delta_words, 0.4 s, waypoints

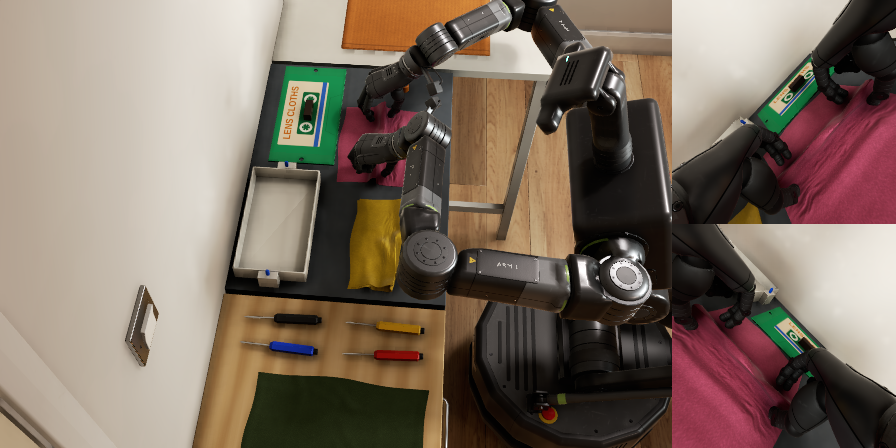R 51 1382 1208, -9 100 -1, -99 -9 -12, 30, tips 15 20 124, 23 66 125, 7 65 126, -10 40 66, -22 39 59. L 30 1382 1053, -8 100 3, 92 9 -39, 34, tips 15 -18 124, 24 -68 125, 6 -67 125, -10 -40 66, -22 -39 59. Base. Camera 1399, -3 84 55, 100 4 0

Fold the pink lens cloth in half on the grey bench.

R right 8 down 2 away 1 tipaway 0 close 4t500496500i500492500m500490500r500500500l500500499 L right 8 down 2 near 4 tipaway 0 close 2t500504500i500506500m500508500r500500499l501499500 B499500500
